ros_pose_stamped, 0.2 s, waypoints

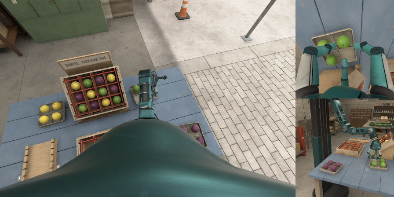R 572 -23 96, -1 0 -100, -93 38 1, 53, tips 0 -35 152, 30 18 152, -30 17 152. Base. Camera 96 -1 868, 47 -1 -88, -1 -100 0
pose: {position: {x: 0.5724, y: -0.0234, z: 0.0958}, orientation: {x: 0.558, y: -0.830, z: -0.003, w: 0.002}}
gripper: {position: 0.0533}
thumb: {thumb_x: 0.0000, thumb_y: -0.0348, thumb_z: 0.1520}
index: {index_x: 0.0304, index_y: 0.0176, index_z: 0.1521}
middle: {middle_x: -0.0303, middle_y: 0.0175, middle_z: 0.1523}
base: {forward: 0.0000, left: 0.0000, turn_left: 0.000}

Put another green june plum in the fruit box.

pose: {position: {x: 0.5743, y: -0.0236, z: 0.0785}, orientation: {x: 0.556, y: -0.831, z: 0.002, w: 0.001}}
gripper: {position: 0.0530}
thumb: {thumb_x: 0.0000, thumb_y: -0.0340, thumb_z: 0.1520}
index: {index_x: 0.0302, index_y: 0.0174, index_z: 0.1520}
middle: {middle_x: -0.0299, middle_y: 0.0171, middle_z: 0.1522}
